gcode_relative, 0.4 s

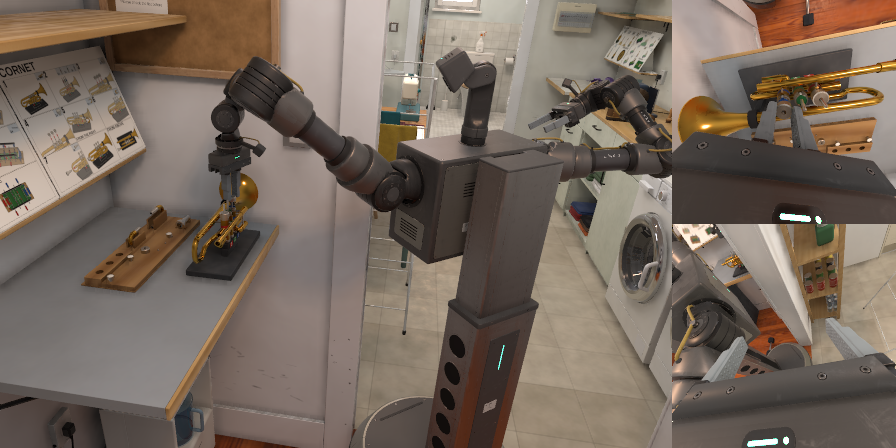R 196 -428 302, 32 81 -49, 87 -46 -18, 110. L 342 542 171, 0 0 -100, -48 87 0, 21. Base. Camera -888 944 699, 78 -46 -43, -49 -87 5

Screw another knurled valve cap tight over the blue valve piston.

T2 G91 G1 X0.6 Y-0.1 Z-18.1 A0.0 B0.0 C0.0 S0.0
